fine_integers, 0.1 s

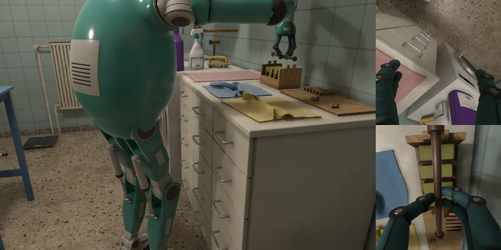R 562 -386 1003, 1 0 -100, 80 -61 1, 7, tips 0 -13 145, 12 12 146, -12 11 147. L 400 272 1030, 14 0 -99, 0 100 0, 126, tips 0 75 145, 12 -74 147, -12 -74 147. Base. Camera -716 -889 1133, 72 61 -34, 64 -77 -1
56197,-38607,100289,28068,13913,133,713,0,-1307,14516,1151,1155,14634,-1152,1075,14683,39982,27218,103045,-45,29996,41,12610,0,7510,14547,1152,-7400,14658,-1152,-7399,14658,0,0,0

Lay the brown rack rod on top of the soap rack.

57099,-37566,99488,28057,13903,185,0,0,-228,14069,1151,354,14343,-1151,172,14311,39980,27219,103043,-48,29996,34,12610,0,7510,14546,1151,-7399,14658,-1151,-7399,14658,0,-2,3
